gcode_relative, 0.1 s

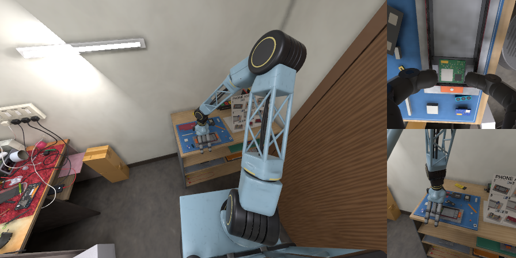R 611 55 43, 1 0 -100, -99 -14 -1, 38, tips 0 -32 158, 30 124 157, 0 30 161, -30 124 157. Camera 18 193 851, 65 -9 -75, -13 -99 0

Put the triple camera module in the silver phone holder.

G91 G1 X-1.6 Y3.2 Z4.0 A-0.5 B0.1 C0.4 S35.4
M100 (thumb) 0.0 2.1 -0.1
M100 (middle) 0.0 -2.1 0.1
